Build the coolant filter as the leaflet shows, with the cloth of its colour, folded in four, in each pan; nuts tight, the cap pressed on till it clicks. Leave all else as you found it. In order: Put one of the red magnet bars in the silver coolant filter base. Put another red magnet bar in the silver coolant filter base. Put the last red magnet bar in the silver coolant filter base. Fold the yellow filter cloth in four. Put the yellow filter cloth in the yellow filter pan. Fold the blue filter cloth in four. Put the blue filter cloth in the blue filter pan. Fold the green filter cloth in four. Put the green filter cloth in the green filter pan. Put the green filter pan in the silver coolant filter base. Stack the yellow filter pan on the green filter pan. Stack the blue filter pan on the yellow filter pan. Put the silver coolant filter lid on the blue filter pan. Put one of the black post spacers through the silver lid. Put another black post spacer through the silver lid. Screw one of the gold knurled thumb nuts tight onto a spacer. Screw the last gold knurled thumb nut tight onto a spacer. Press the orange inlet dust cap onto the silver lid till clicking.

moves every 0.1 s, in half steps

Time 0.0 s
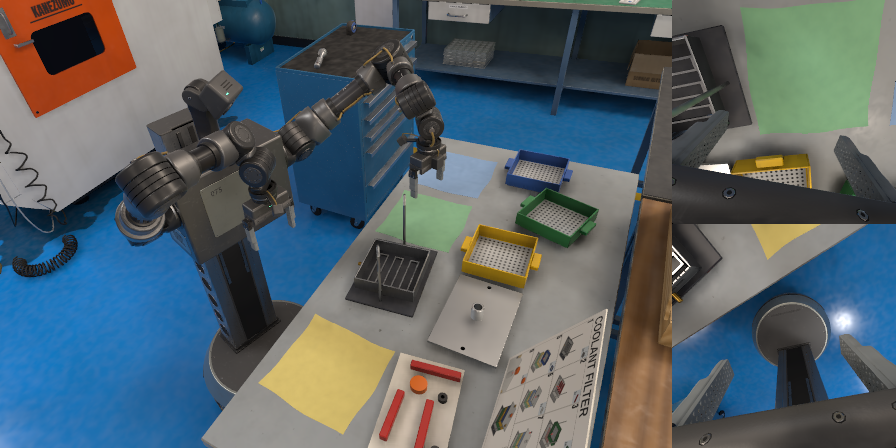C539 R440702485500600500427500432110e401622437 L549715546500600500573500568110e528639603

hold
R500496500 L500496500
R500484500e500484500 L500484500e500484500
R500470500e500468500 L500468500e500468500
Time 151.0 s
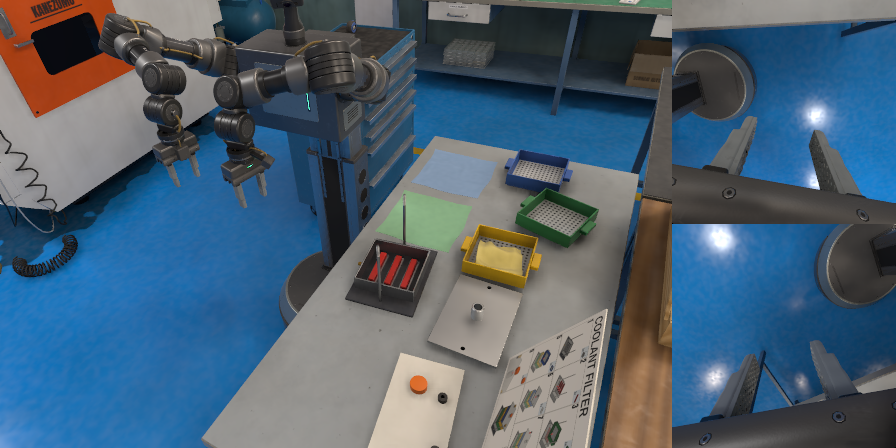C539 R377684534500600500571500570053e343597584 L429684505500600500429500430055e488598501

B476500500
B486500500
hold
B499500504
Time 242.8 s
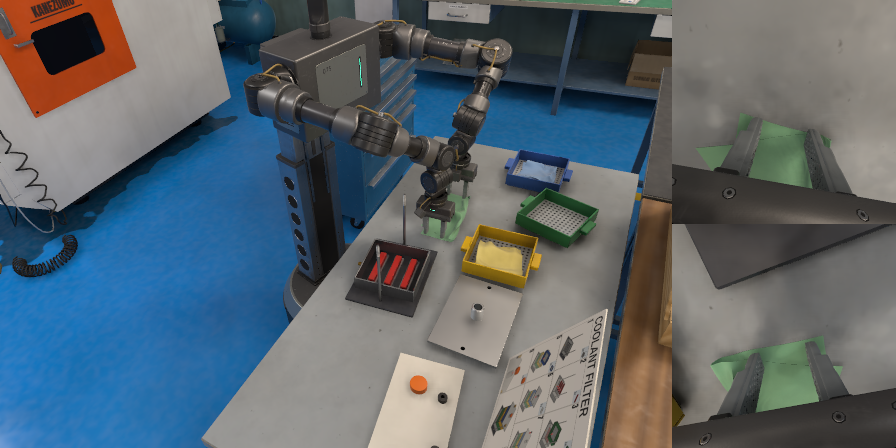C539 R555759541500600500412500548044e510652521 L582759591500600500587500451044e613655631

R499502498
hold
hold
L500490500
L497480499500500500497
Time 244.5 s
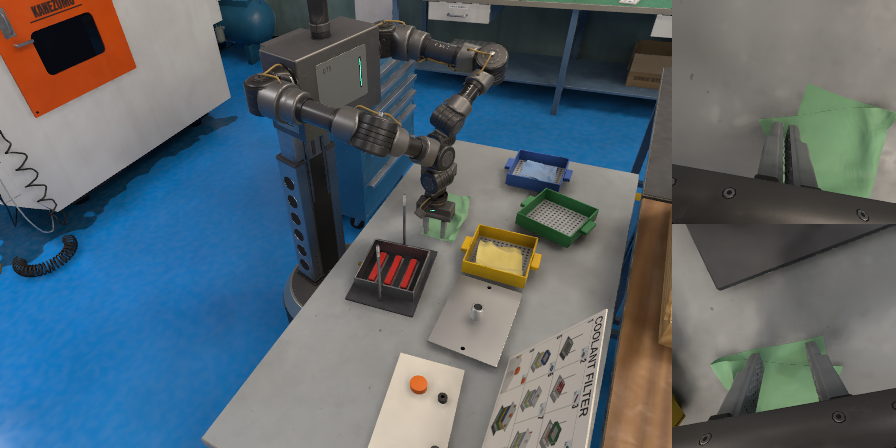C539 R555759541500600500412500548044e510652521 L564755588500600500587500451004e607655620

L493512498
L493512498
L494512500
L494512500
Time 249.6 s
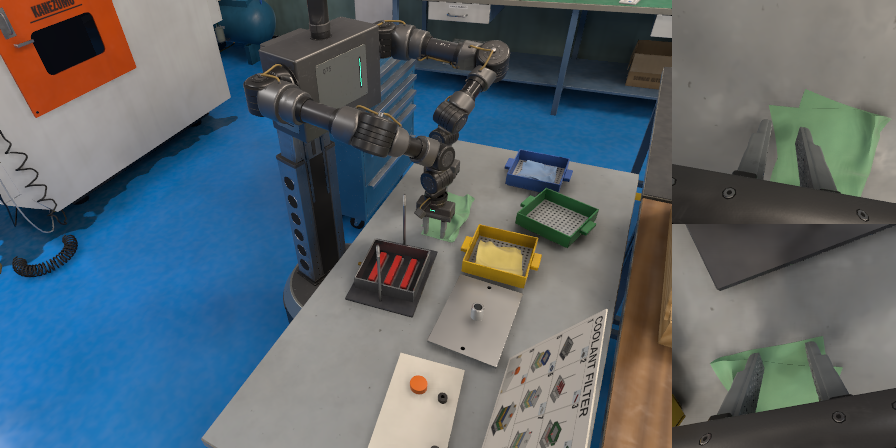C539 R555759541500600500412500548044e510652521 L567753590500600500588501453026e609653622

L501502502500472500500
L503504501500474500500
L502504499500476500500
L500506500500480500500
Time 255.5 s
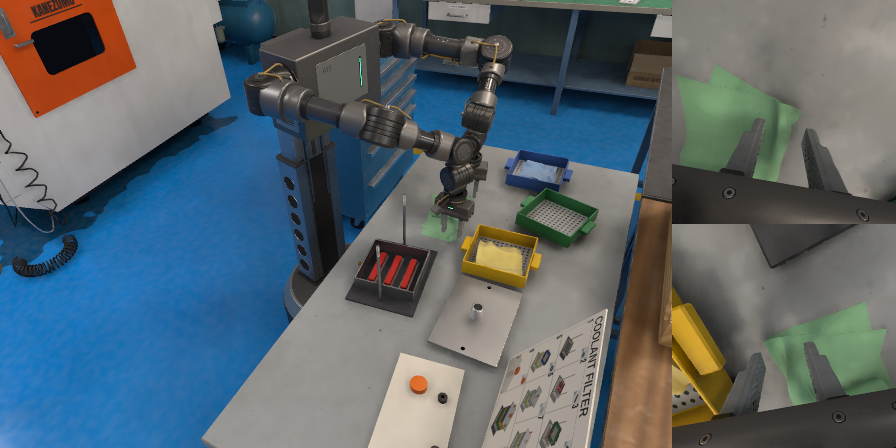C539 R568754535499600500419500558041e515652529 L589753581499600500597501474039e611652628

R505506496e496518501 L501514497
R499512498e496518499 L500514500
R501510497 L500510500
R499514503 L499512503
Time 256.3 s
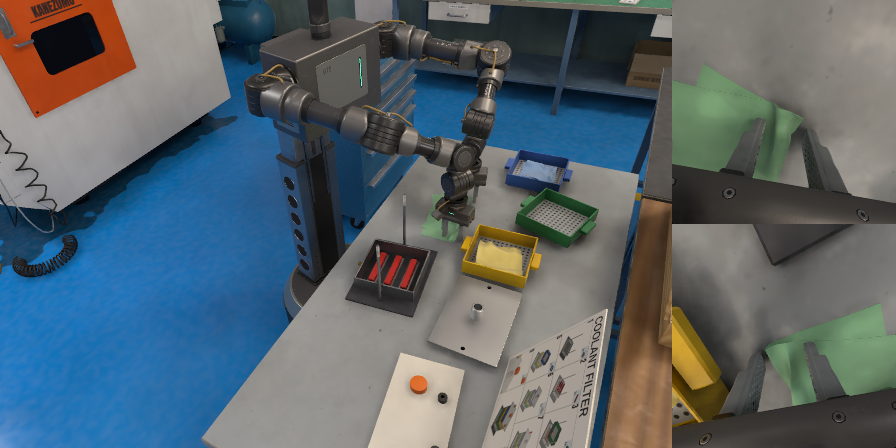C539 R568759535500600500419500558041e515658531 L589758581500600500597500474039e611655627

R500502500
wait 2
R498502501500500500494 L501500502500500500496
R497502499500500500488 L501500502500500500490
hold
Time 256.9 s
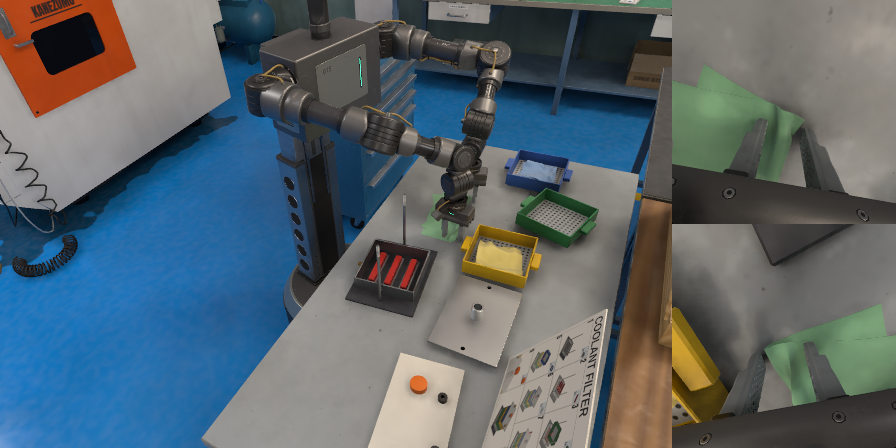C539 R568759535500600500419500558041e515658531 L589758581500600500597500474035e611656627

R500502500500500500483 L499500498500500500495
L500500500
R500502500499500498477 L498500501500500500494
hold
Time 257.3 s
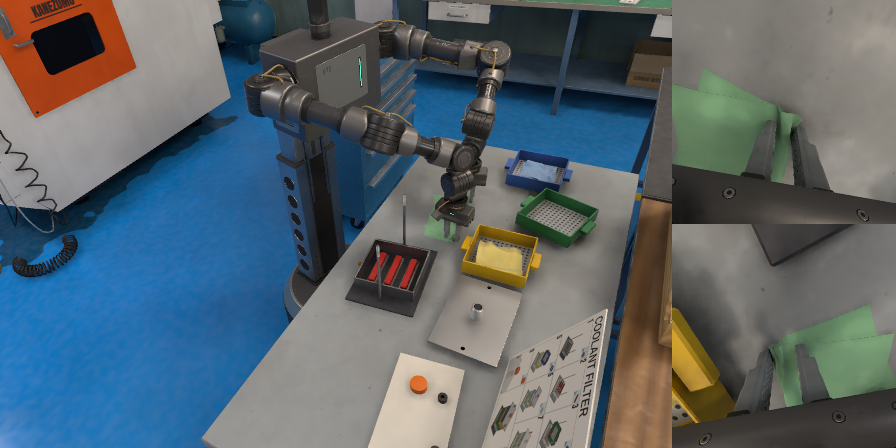C539 R568759535500600500419500558018e515658531 L589758581500600500597500474018e611656627

R502502499500500500495 L499500498500500500495
hold
R499502498500500500493 L502500499500500500494
R500502500500500500493 L501500502500500500494
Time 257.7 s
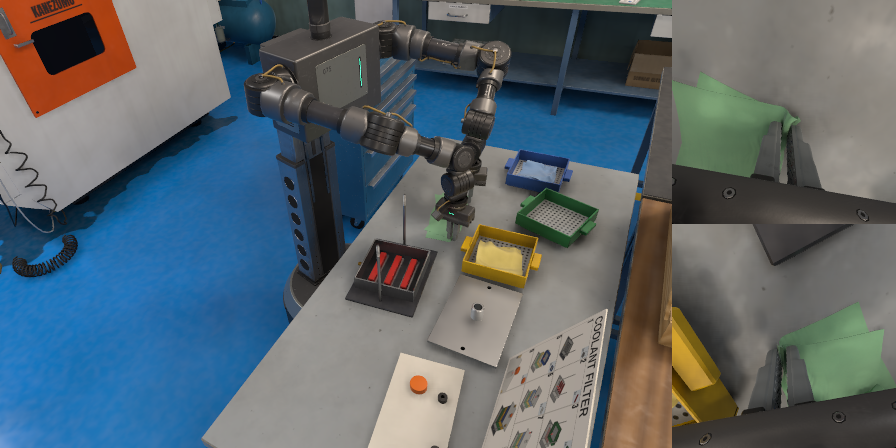C539 R568759535500600500419500558005e515658531 L589758581500600500597500474008e611656627

L500500500
hold
hold
hold
R496490501500498500500 L500488500500504500500
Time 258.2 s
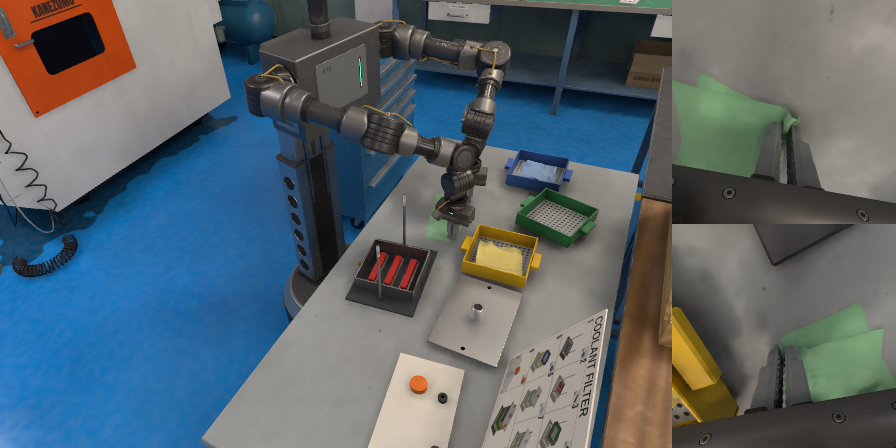C539 R568759535500600500419500558005e515658531 L589758581500600500597500474008e611656627

R495478504500496500500 L500474500500510500500
R492466502500494500495 L500464500500512500500
R490460503500494500500 L501462502500514500500e501466497
R492456502500494500500 L501460502500512500500
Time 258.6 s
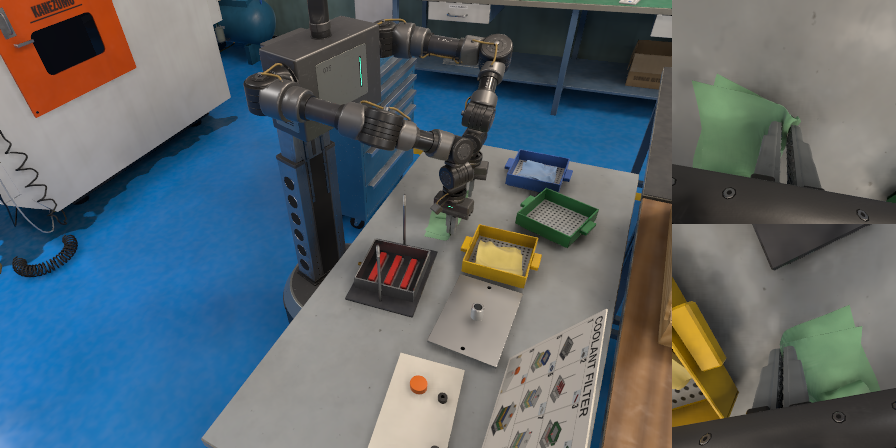C539 R567751536500600500417500555002e514652528 L589751581500600500594500465008e612650628

R493460504500494500500 L498458501500512500500
R492460502500494500500 L499458503500510500500
R492456502500494500500 L500456500500510500500
R493454504 L498456501500508500500
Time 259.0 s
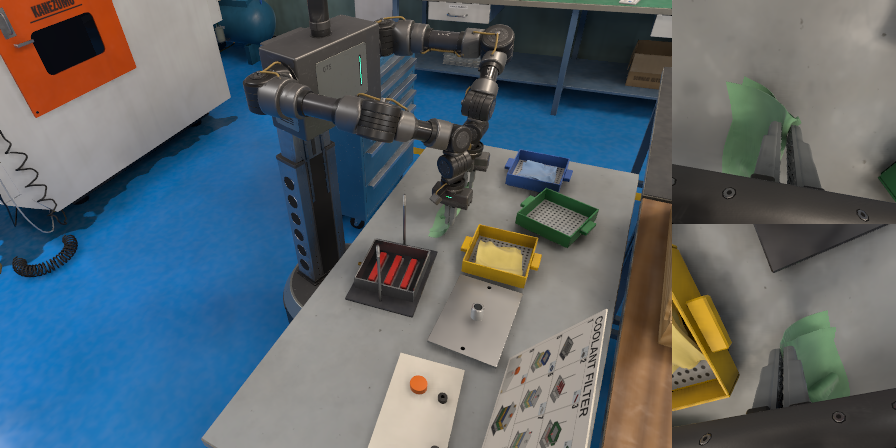C539 R566743536500600500414500552002e513645525 L589742582500600500591500458008e612644629

R491454505500496500500 L496454501500508500500
R492454502500496500500 L497454503502508499500
R492454502500496500500 L499454503502508499500
R492456502 L496456501500506500500
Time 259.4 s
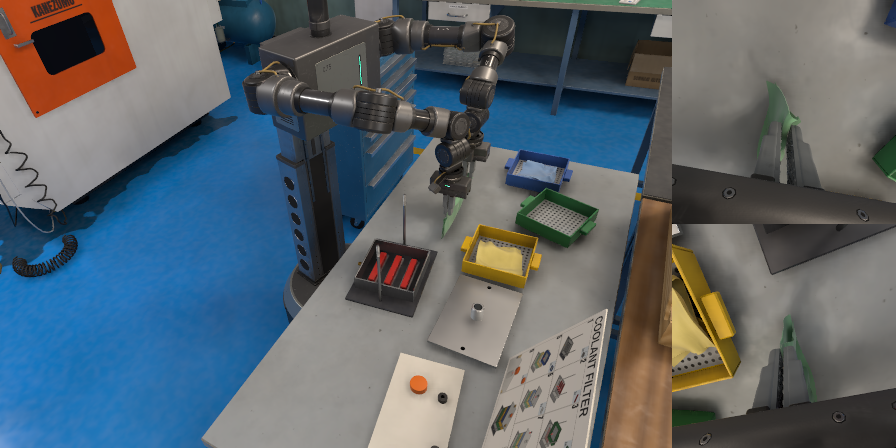C539 R564733537500600499413501549002e511637522 L588733582500600500588500453008e613637630

R494458502500498500500 L498458501500504500500
R495464504 L497466503500504500500e497470505
R497472503501498502500 L499472503
R498484501 L499484503
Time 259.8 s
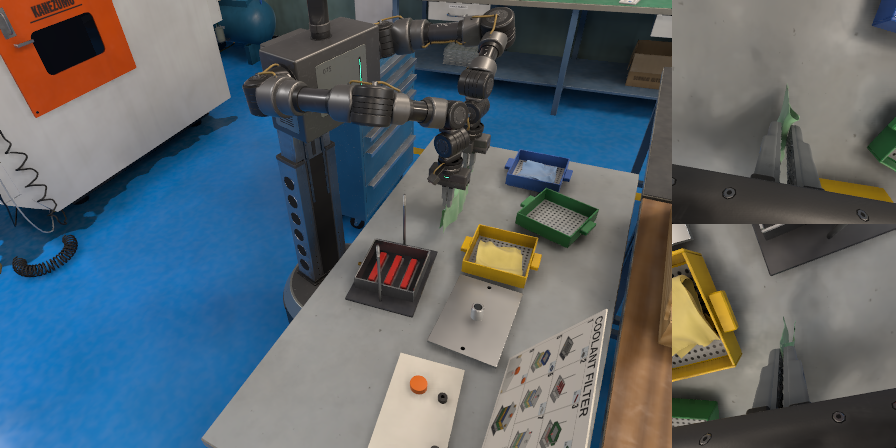C539 R563726537500600500413500549002e509632521 L588726582500600500587500451008e612632631

hold
hold
hold
hold
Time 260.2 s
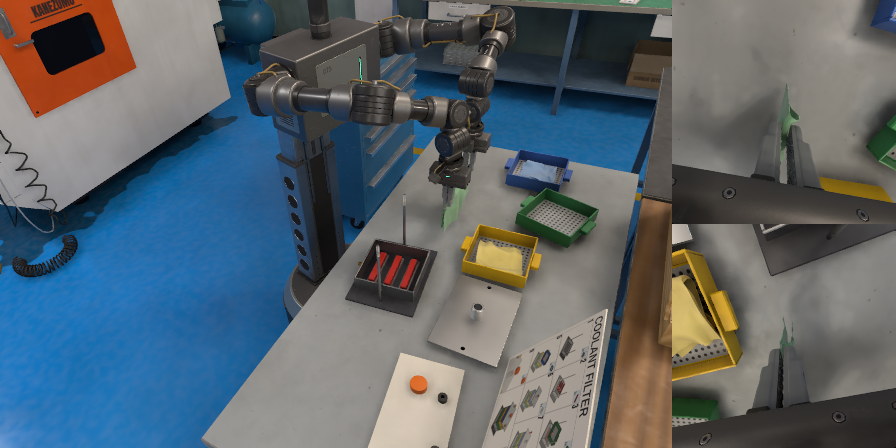C539 R563726537499600500413500549002e510632521 L588726582500600500587500451008e612631631

hold
hold
hold
hold
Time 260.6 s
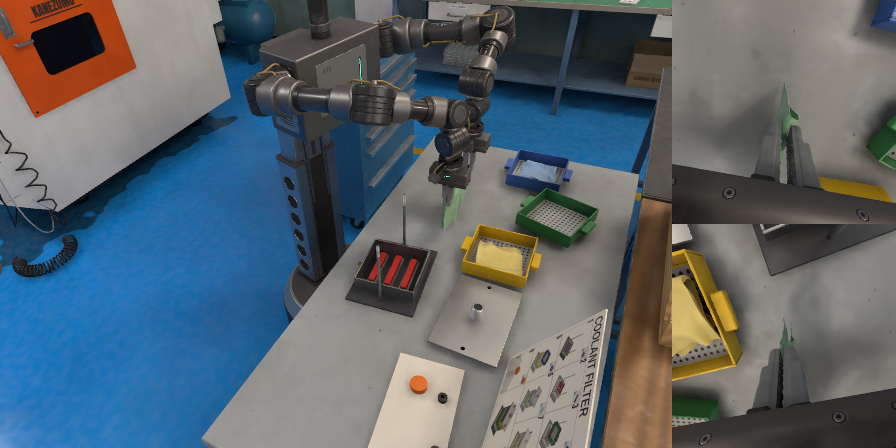C539 R563726537499600500413500549002e510632521 L588726582500600500587500451008e612631631

hold
hold
hold
hold
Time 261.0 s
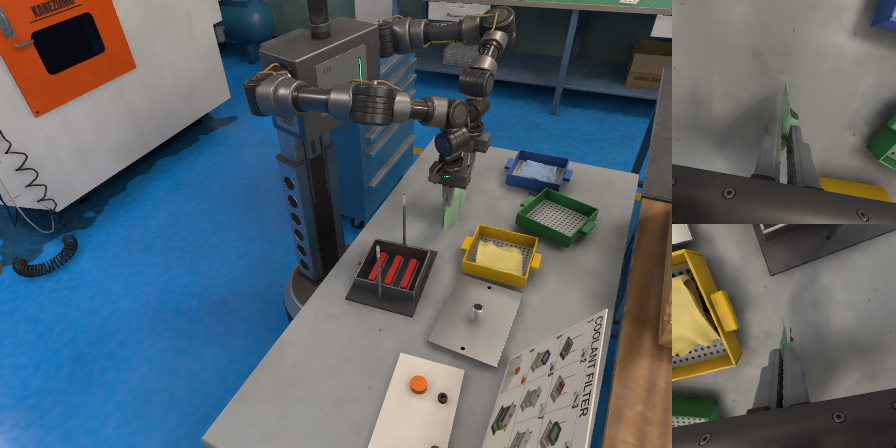C539 R563726537499600500413500549002e510632521 L588726582500600500587500451008e612631631

hold
hold
R496500501 L498500501
R488500508 L487500506
R475500514 L475498514
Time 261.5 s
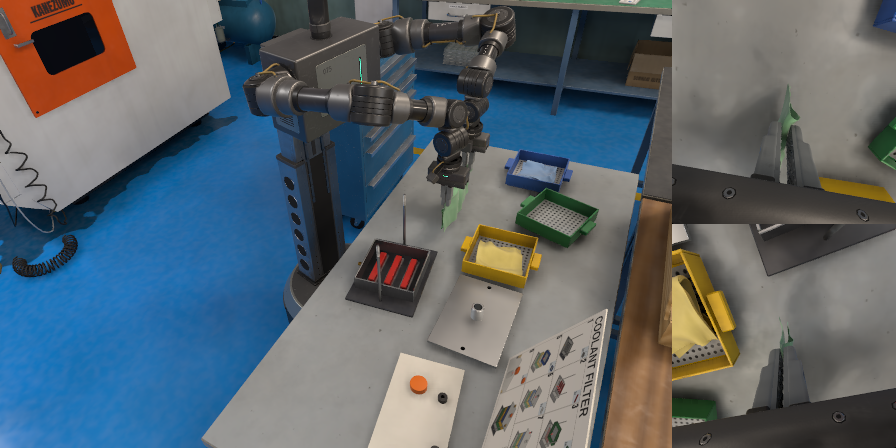C539 R562726539499600500413500549002e509632521 L586726583500600500587500451008e612631631

R464498518 L465498522
R458498520 L460498526
R455498525 L456500527
R454500525 L454500527
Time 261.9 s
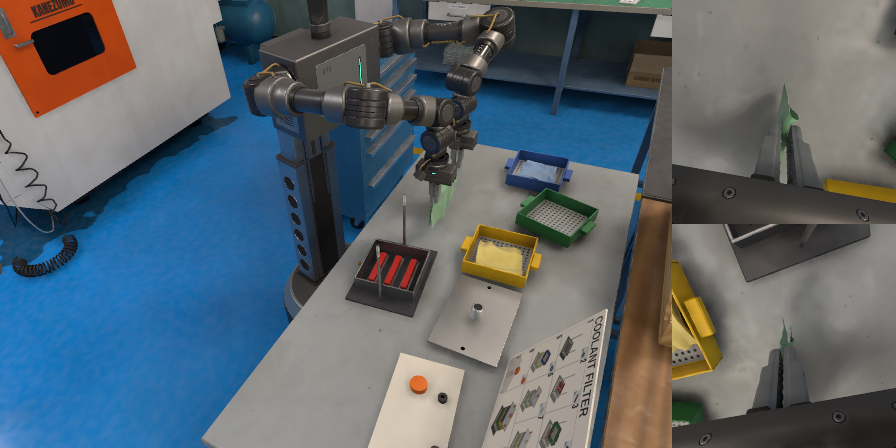C539 R553726543500600500413500548002e505631516 L578726588500600500587500451008e612631631

R455500525 L456500527
R459500522502500499500 L459500524
R461502521 L461502523
R462502519 L462502521e493498483
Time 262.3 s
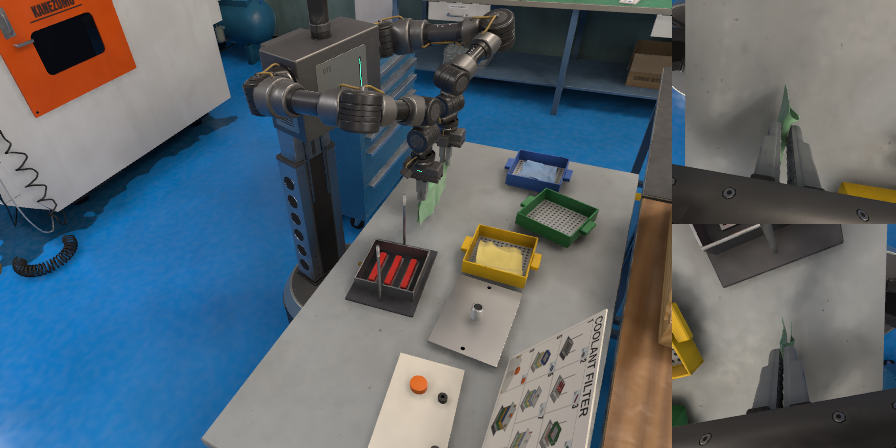C539 R544726548500600500413500549002e502631512 L570726593500600500587500451008e612632629

R462504521 L462504521e492498482
R462506521 L464506520e489500478
R468510519 L468510519
R477512514 L475510514
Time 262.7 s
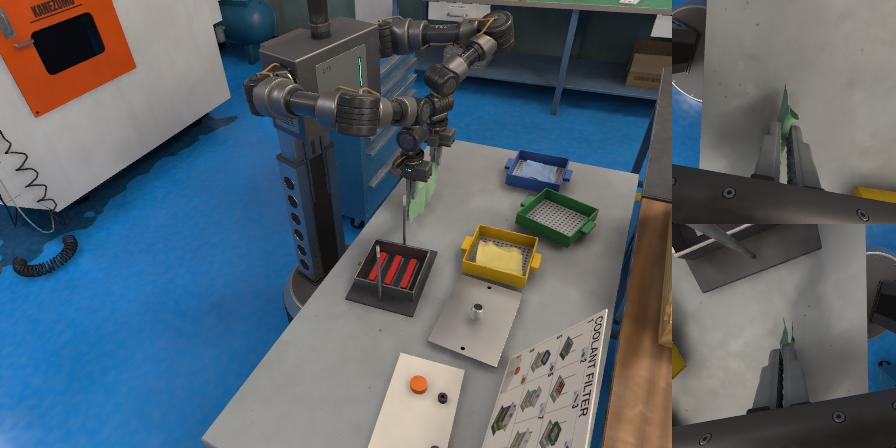C539 R538727551500600500413500549002e501632511 L563727597500600500587500451008e610632625

R491516505501500502500 L491516505501500502500
R507518496 L507520496
R517520493501500502500 L516520491501500504500
R520520489501500502500 L520520489
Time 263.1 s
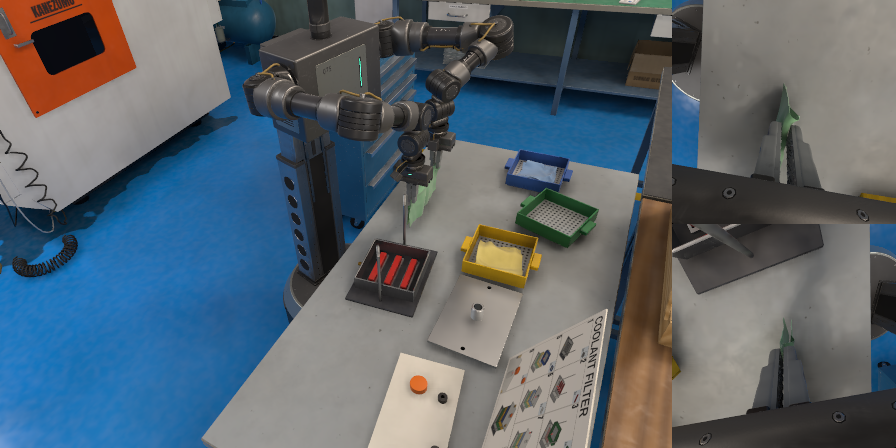C539 R538731551499600501413499549002e502635511 L563731596499600500587501451008e610636625

R520518489501500502500 L522518489503500501500
R521516487501500502500 L522516489503500501500
R523516486501498504500 L524514488501500504500
R525514486503498503500 L525514486501500504500
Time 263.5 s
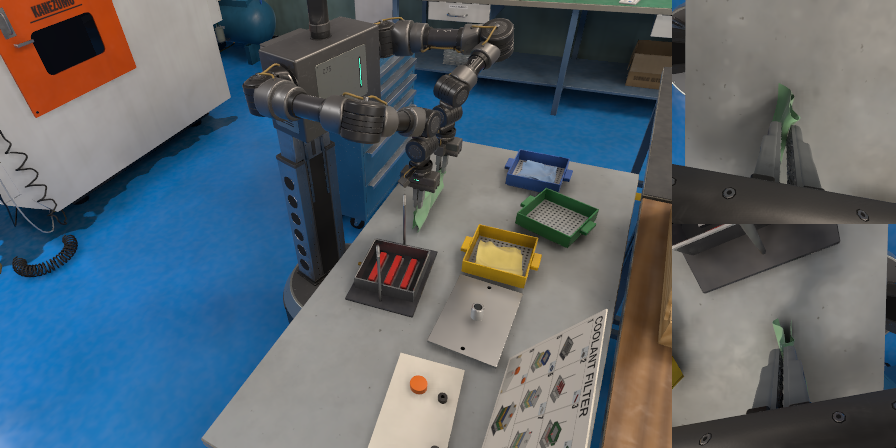C539 R543735548497600501413497548002e503637513 L568734594497600502587504452008e612639628

R527514487503500503500 L527516485501500504500
R525516488501500504500 L525516486501500504500
R523518486501500504500 L523516486501500504500
R523518486501500504500 L522518489503500503500
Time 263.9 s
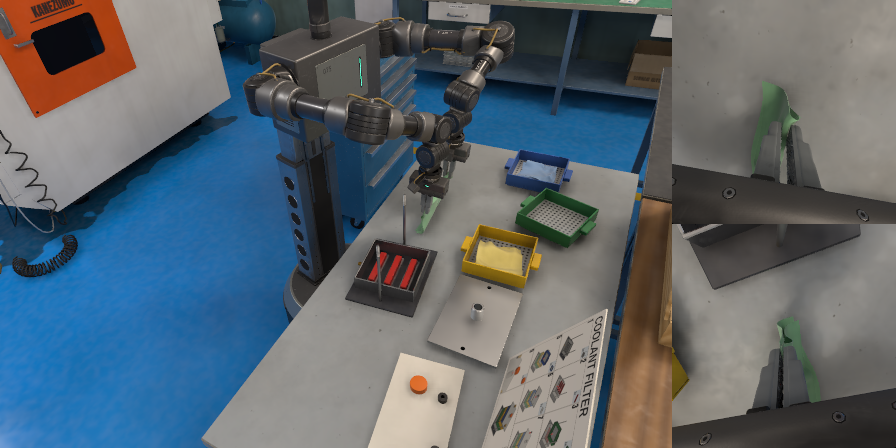C539 R549739545494600503413493548002e506640516 L574738591493600503587507452008e613641630

R521520487503500503500 L522522489504500505500
R522524489504500505500 L523524486502500506500
R522524489504500505500 L521524487502500506500
R522524489502500506500 L520524489501500504500
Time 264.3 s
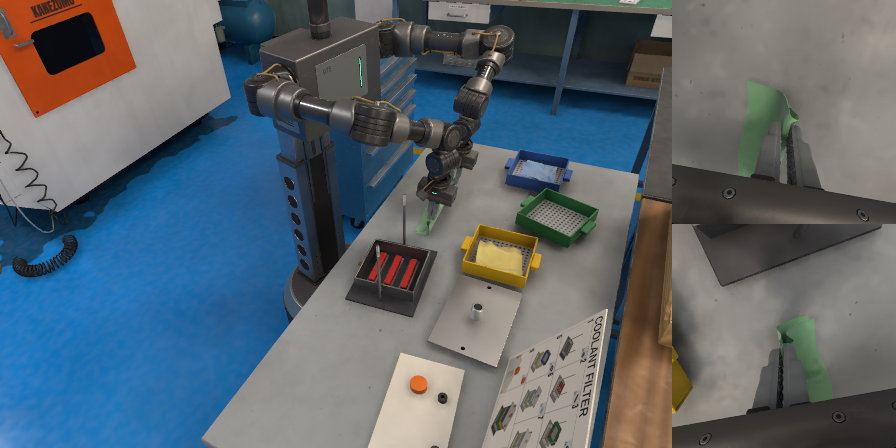C539 R553743543490599506413488548002e509644520 L578743588489599506587512452008e613645630

R519524488502500506500 L520522489503500503500
R518522490 L520522489503500503500
R517520488501500504500 L518522490501500504500
R518520490503500503500 L518520490501500504500
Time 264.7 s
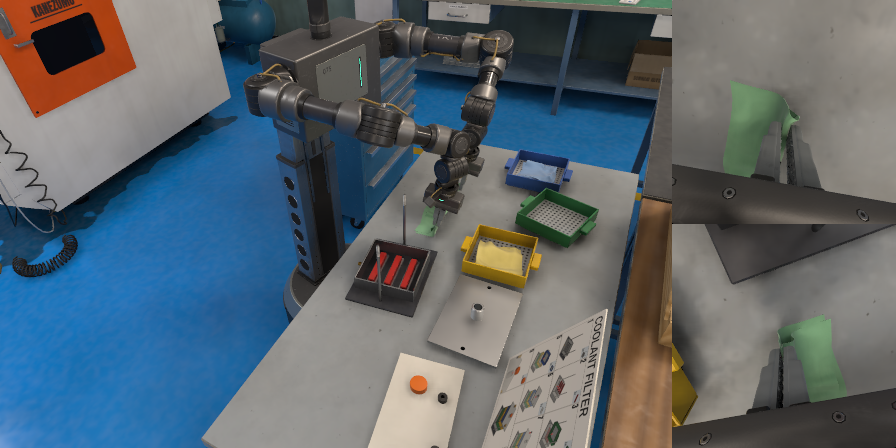C539 R557748540486599507414485548002e513648525 L582748586487599507586515452008e613648629

R518520490501500504500 L518518490501500504500
R518518490501500504500 L518518490501500504500
R516520491 L516518491
R516520491501500502500 L516518491503500501500
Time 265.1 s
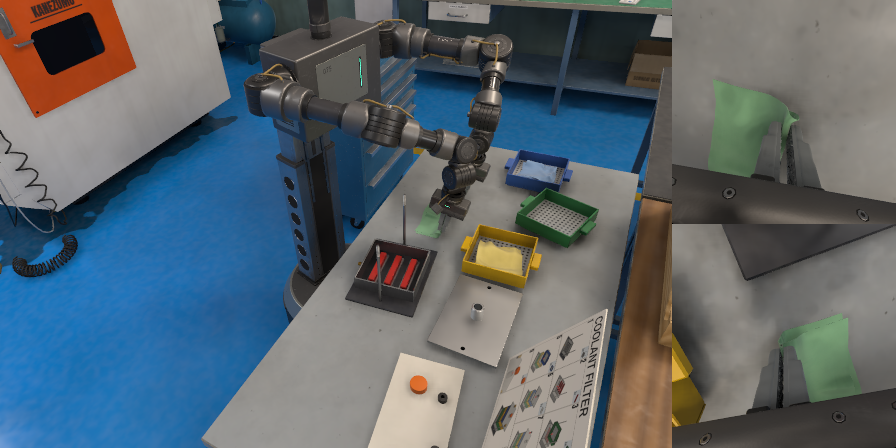C539 R561752539484598509414482548002e516653532 L586752584484598508586518452008e612651628

R516520491501500504500 L516518491503500503500
R518518490 L518518490
R518518490501500502500 L518518490501500502500e493506485
R515516493 L514516491501500502500
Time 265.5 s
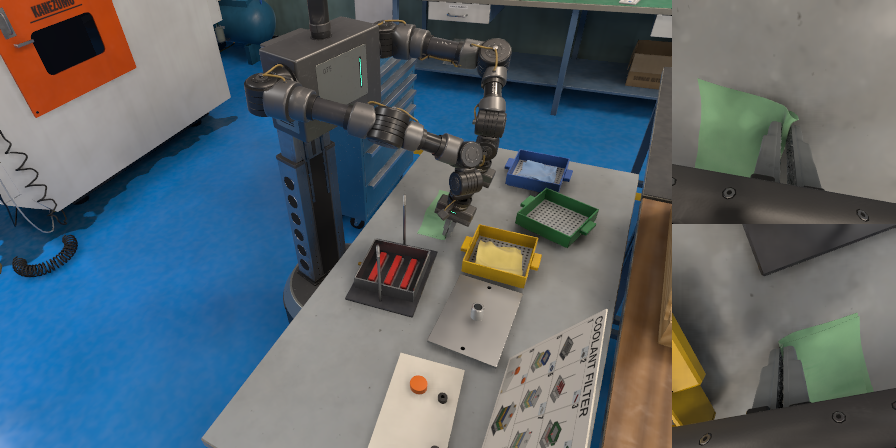C539 R564756537482598510415480548002e520659541 L589755582483598510586520452008e610653626

R509508495 L509508495
R503502497500500500500 L502504499
hold
hold
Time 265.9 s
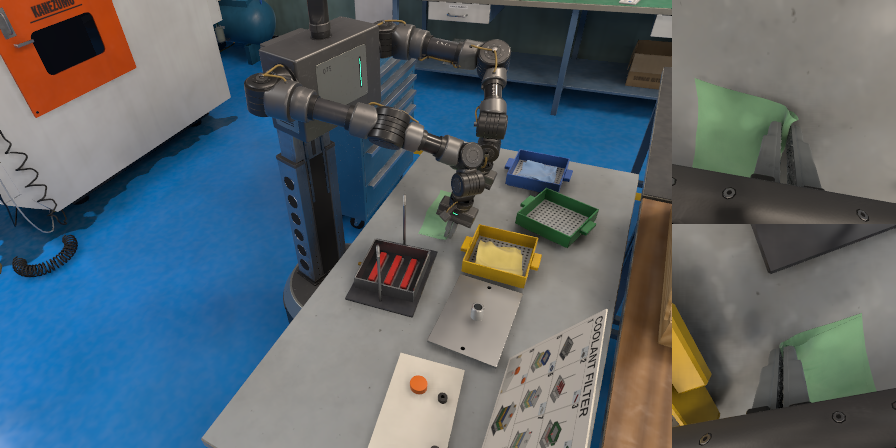C539 R565757536482598510414480548002e521662545 L590757582482598510586521452008e610654625

hold
R498498501501500502510 L500498500500500500505
R498498501501500502523 L500496500500500500517
R500498500
R500498500 L500498500
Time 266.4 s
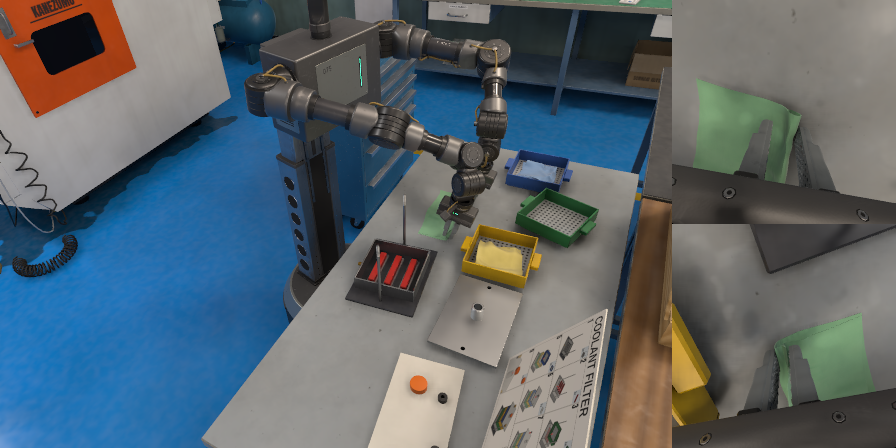C539 R565757536481598510415479548019e521662546 L590756582482598510585521452025e610653625

R500498500
hold
hold
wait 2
R500484500499500498507 L507482496500500500508
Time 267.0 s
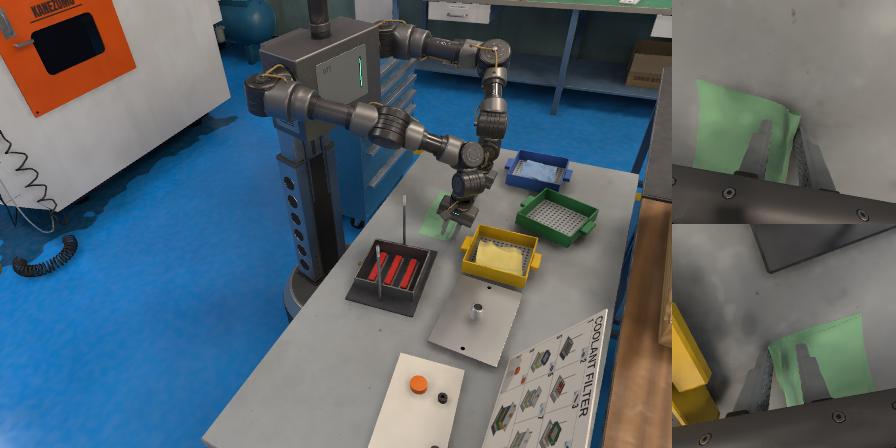C539 R565756536481598510415479548025e521662546 L590756582482598510586521452025e610653625

R502468499499500498510 L514466491500500500510
R501450497 L514458491
R498440501499500498500 L505458496499504498500
R492422501498500494500 L494458502494512494500
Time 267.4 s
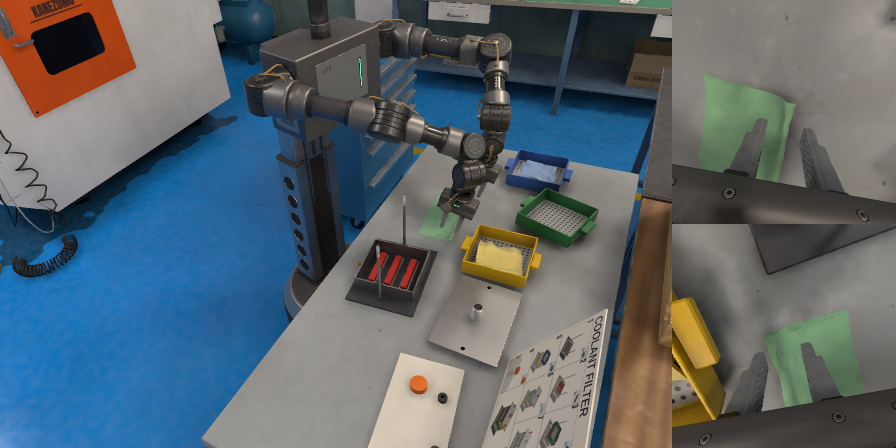C539 R566747536483598509414480548035e520653540 L593749580482598510585520452035e611648626

R486412502494500489500 L486460502490522489500
R482410504491500484500 L480466502487528487500
R481416506490500482500 L478472503487532487500
R478424505493500485500 L478480503489534487500e500472500
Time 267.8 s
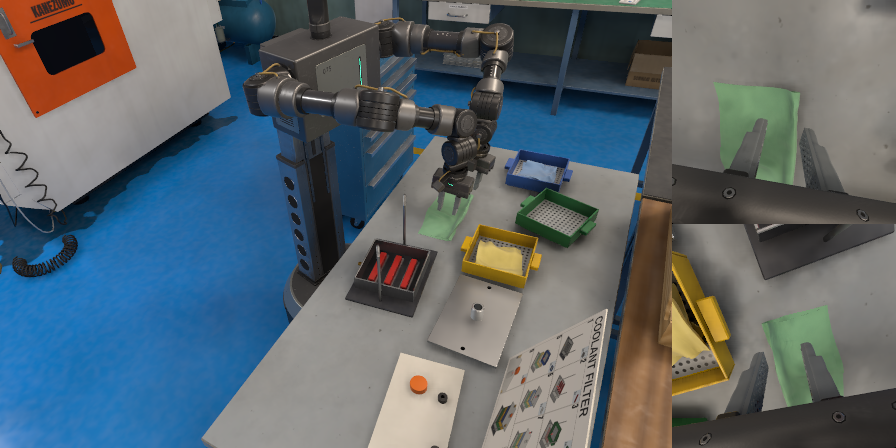C539 R563732536491600504413490548035e512636524 L590742581491599505578510438035e612642628

R478430505494498487500 L479484500491536486500
R479436500 L480490498495536491500
R478438497499500496500e471440482 L483494493496538495500
R477444495e475442489 L482498491499538498500
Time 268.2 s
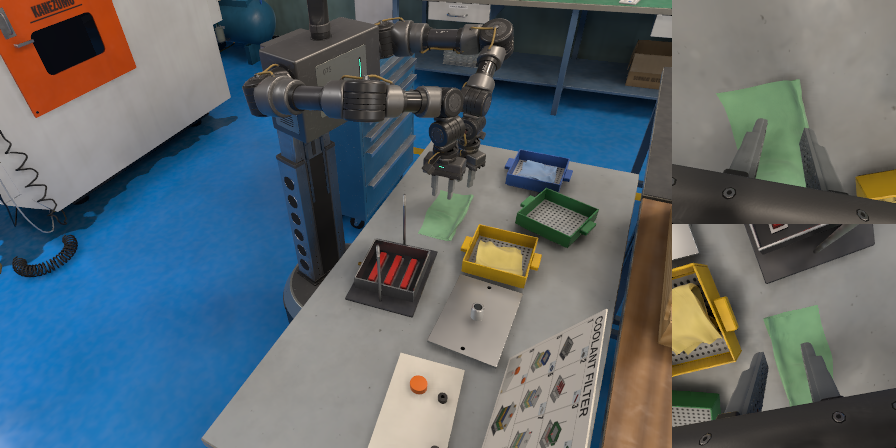C539 R558716537500600500412500548035e504625517 L585739580500600500557500418035e611638626

R477446493 L484500488500538500500
R478452490500500500500 L483500487500538500500
R477454486 L483500487500540500500
R476456485e474460492 L483500487500540500500
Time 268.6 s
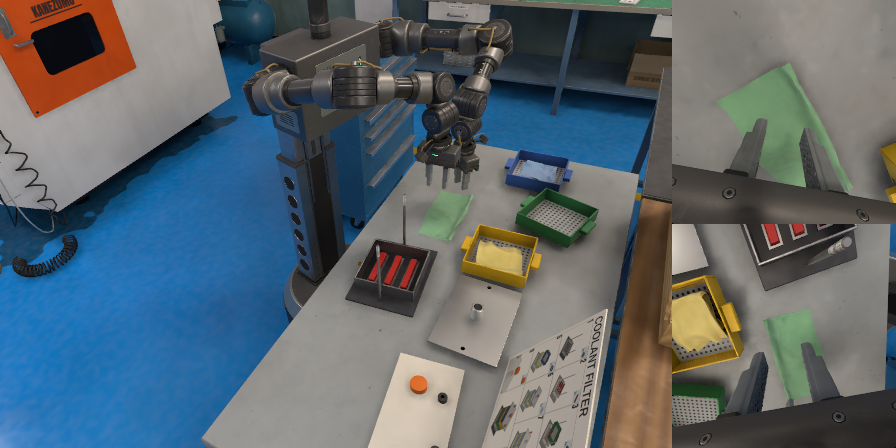C539 R554706535500600500413500548035e499616514 L582739578500600500535500406035e608637622

R474460483e471452495 L483500487500538500500
R471462482 L482498485500538500500
R468464479 L481498485500538500500
R463468476 L480500483500538500500
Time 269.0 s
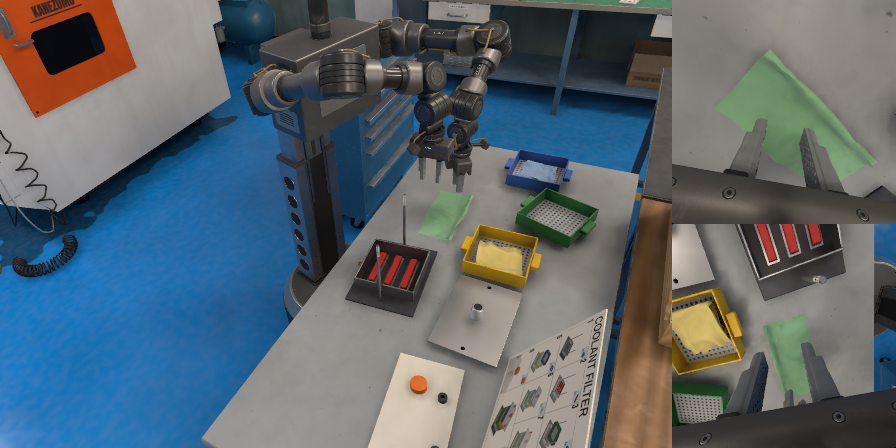C539 R548697531500600500412500548035e492607511 L578739575500600500504500400035e606636617

R454472469 L479500481500538500503e484490476
R438478459500504500500 L477500480500538500500e484490476
R423482449500508500505 L477502480500536500508e481494475
R412486442501512502500 L477504482500532500500
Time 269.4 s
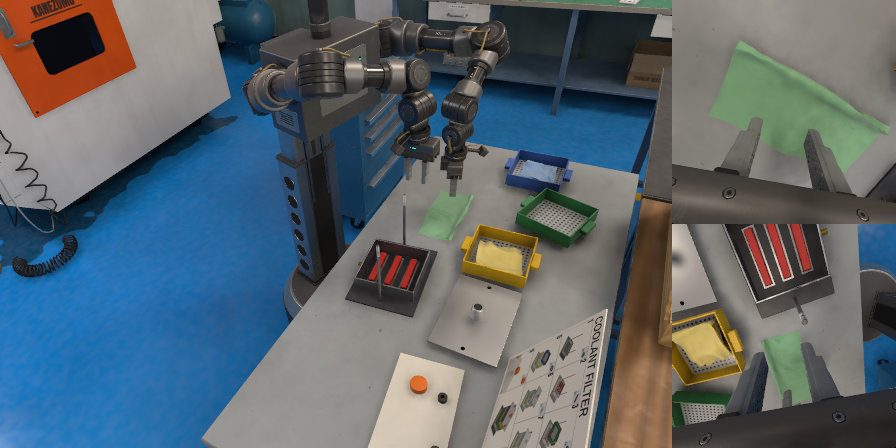C539 R536692523501600500414501551035e479604504 L574739571500600500476500403045e602635612

R408488437501516502508 L482504485500528500508
R408490435500520500500 L483504487500522500500
R408492435500522500504e402488469 L486506488500518500507
R411494438501522502500e407488478 L486506490498516501500
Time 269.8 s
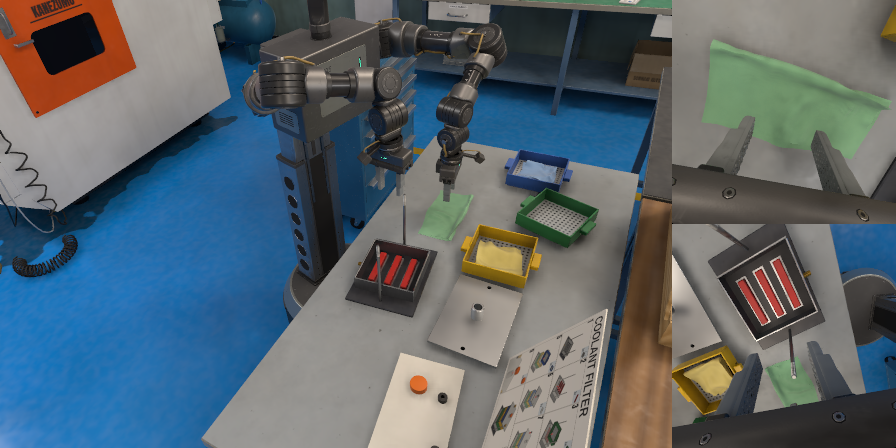C539 R516690509501600500421500562047e459603495 L570740568500600501460501408060e599635608

R416496443501520502500e414496481 L489506491498514501504
R430498451500516500500 L492504494500510500500
R445498461498514501503 L494502494500506500500
R462500472499510503500 L496504495500504500500
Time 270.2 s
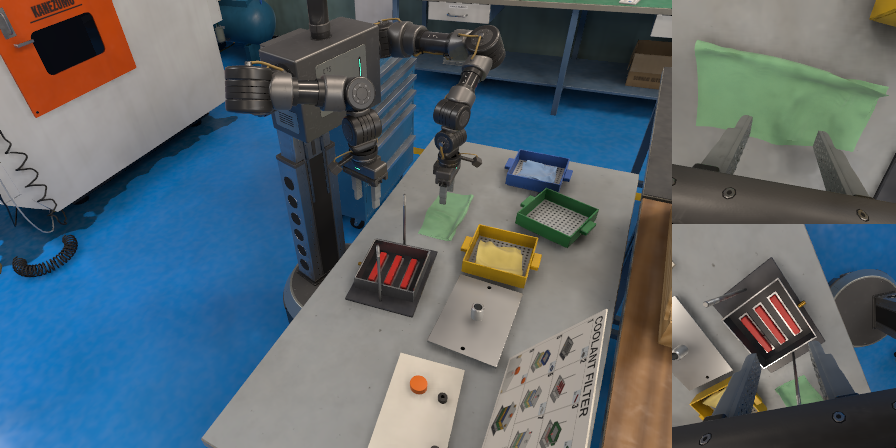C539 R503689500501600500429500570050e443603491 L568741566500600500453500412064e598636606

R476500483501506502500 L497502499500504500500
R489500491 L500502500
L500500500
hold
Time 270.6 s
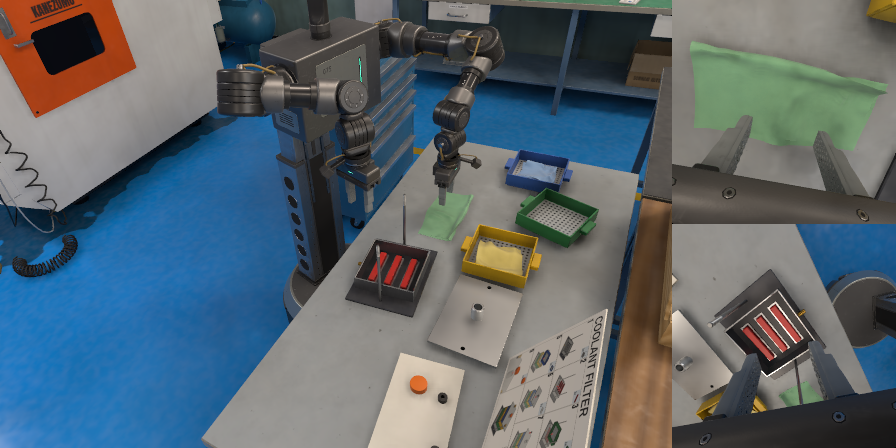C539 R498689496500600500432500573050e439604491 L568742566500600500451500413064e597636606

hold
L502512499
L504526499
L504538499
L504540499
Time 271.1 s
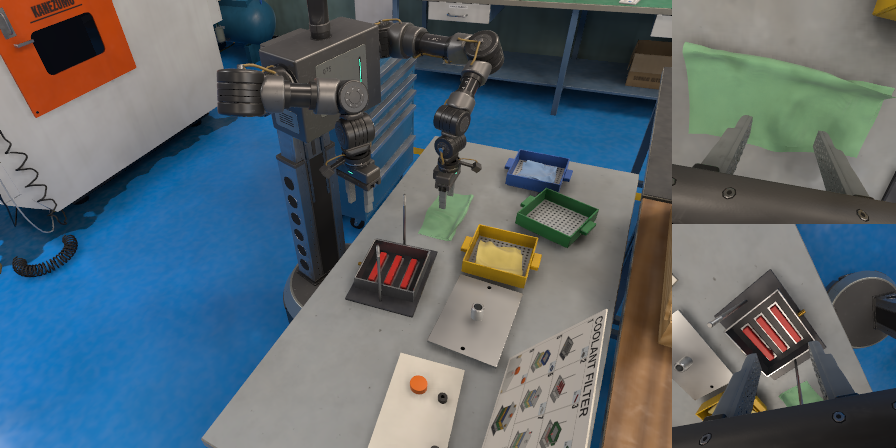C539 R498689496500600500432500573050e439603491 L568746565500600500451500413064e597640605

L504538499
L502536499
L502530499
L500524500
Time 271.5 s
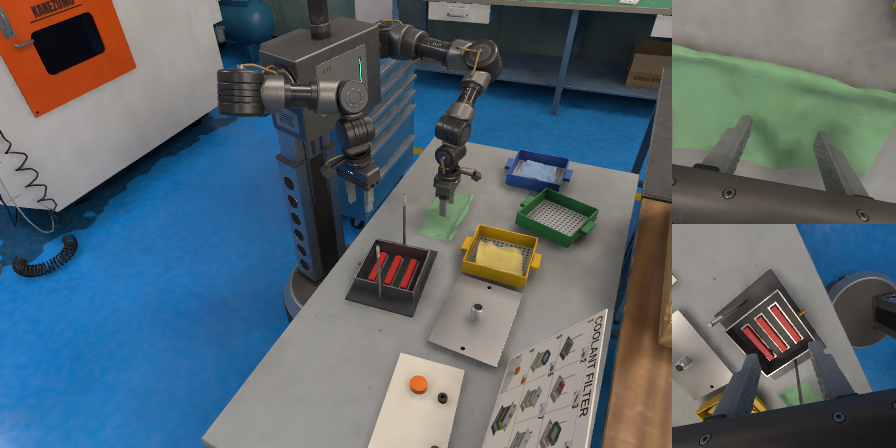C539 R498689496500600500432500573050e439603491 L569754565500600500451500413064e596646604

L500516500
L500514500
L500512500
L498510501
